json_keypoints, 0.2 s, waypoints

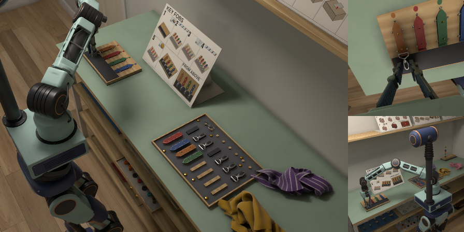R 408 523 894, -1 0 -100, 2 -100 0, 24. Base. Camera -196 -1124 2211, 38 58 -72, 83 -55 0
{"arm": {"points": [409.0, 523.3, 1013.9, 407.8, 545.5, 893.9, 408.8, 501.2, 893.9]}, "base": [0.0, 0.0, 0.000]}

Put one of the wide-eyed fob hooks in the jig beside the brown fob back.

{"arm": {"points": [408.8, 523.2, 1013.7, 407.4, 549.6, 893.7, 408.7, 497.0, 893.6]}}
